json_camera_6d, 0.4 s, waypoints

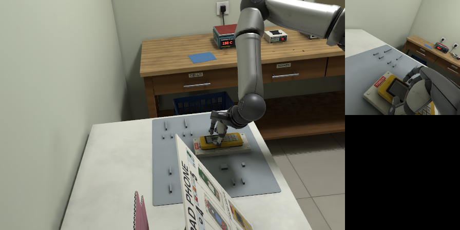R 122 74 978, -35 83 44, -8 -49 87, 26, tips 13 12 91, 14 65 91, 6 38 53, -8 36 47. Base. Camera 1418, -9 -86 -50
{"arm": {"position": [0.122, 0.074, 0.978], "rotation": [-0.934, -0.265, -0.240, -0.083, -0.493, 0.866], "gripper": 0.026, "thumb": [0.013, 0.012, 0.091], "index": [0.014, 0.065, 0.091], "middle": [0.006, 0.038, 0.053], "ring": [-0.008, 0.036, 0.047]}, "base": [0.000, 0.000, 0.000]}

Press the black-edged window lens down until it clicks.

{"arm": {"position": [0.122, 0.070, 0.975], "rotation": [-0.934, -0.266, -0.240, -0.083, -0.492, 0.866], "gripper": 0.028, "thumb": [0.013, 0.011, 0.091], "index": [0.014, 0.066, 0.091], "middle": [0.006, 0.036, 0.060], "ring": [-0.008, 0.034, 0.053]}, "base": [0.000, 0.000, 0.000]}
